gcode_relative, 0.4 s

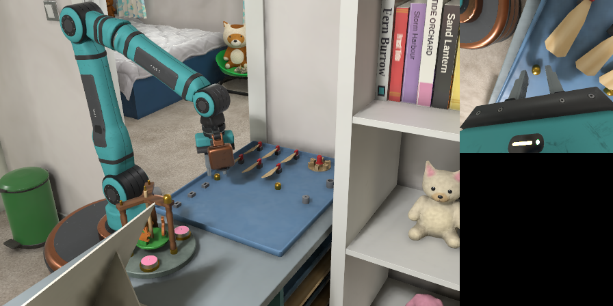R 492 -33 814, 0 0 -100, 77 64 0, 36. Camera 1266 -1148 1494, -49 76 -42, 85 52 -6

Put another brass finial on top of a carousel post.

G91 G1 X-0.3 Y-0.5 Z-8.1
